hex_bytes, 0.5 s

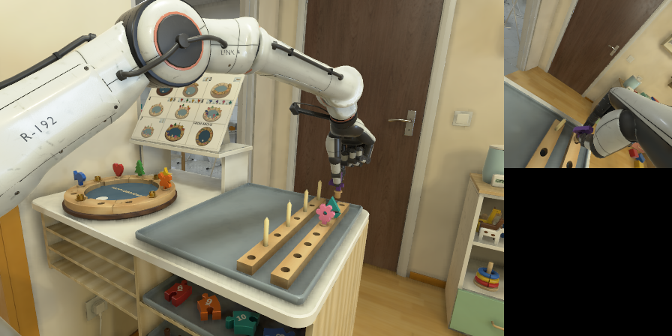R 260 220 808, 4 100 6, 56 -8 82, 0, tips 21 53 176, 23 79 178, 9 62 93, -14 58 82, -30 58 75. Base. Camera 326, 1 24 97, 100 -4 0

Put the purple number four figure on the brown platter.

C894CA6E8800800800FFF8008008008008008008018087F18058157EF7FB8077F4800800800
